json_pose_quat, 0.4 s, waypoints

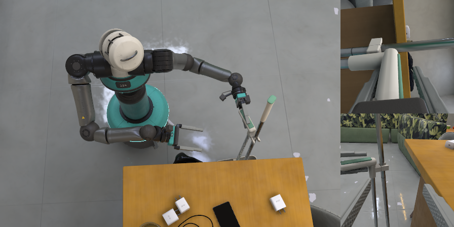R 339 327 816, 13 96 -23, 99 -14 -3, 80. L 252 553 750, 99 13 0, 0 0 100, 48. Camera 850 248 2473, -36 -3 -93, 4 100 -4
{"right": {"position": [0.339, 0.327, 0.816], "rotation": [0.416, -0.598, -0.508, -0.459], "gripper": 0.080}, "left": {"position": [0.252, 0.553, 0.750], "rotation": [0.467, 0.467, 0.532, 0.530], "gripper": 0.048}}

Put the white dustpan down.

{"right": {"rotation": [0.419, -0.600, -0.507, -0.455]}, "left": {"position": [0.241, 0.551, 0.748], "gripper": 0.058}}
